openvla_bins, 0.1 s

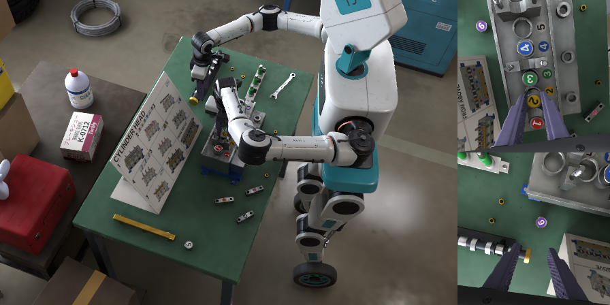R -101 -239 2078, -4 55 83, -26 80 -54, 50. L -17 -68 1942, -3 56 83, 94 30 -16, 26. Base. Camera 2517, 4 -56 -83

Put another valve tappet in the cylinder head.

128 128 128 128 128 128 99 128 129 130 128 128 128 0 128 128 128
